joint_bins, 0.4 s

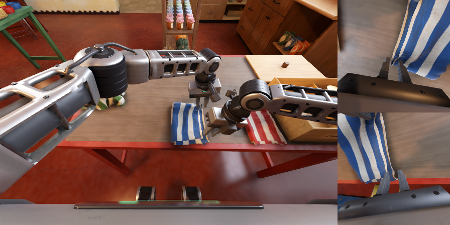R joints 65 59 -88 127 74 -69 67, 325 -154 832, 0 26 -97, 1 -97 -26, 22. L joints 80 -14 -100 51 90 -72 -114, 462 -144 830, 0 -12 -99, -1 99 -12, 22. Torso joints 393. Base. Head 0 54. Camera 113 0 1256, 58 0 -81, 0 -100 0

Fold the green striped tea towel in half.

140 132 137 135 145 115 128 52 143 141 129 153 136 123 139 51 128 128 128 128 128 128
